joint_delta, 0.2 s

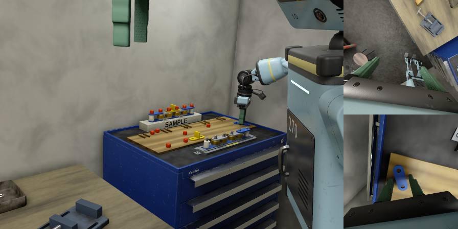R joints 69 113 -88 85 -76 67 -17, 142 -743 989, 0 0 -100, 25 97 0, 40. L joints -20 146 40 66 136 -106 16, 440 362 1399, 0 0 -100, 0 -100 0, 110. Torso joints 517. Base. Camera 331 850 1418, 9 -96 -26, -99 -11 6

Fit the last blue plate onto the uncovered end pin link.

R499497493498501491499500 B500500500
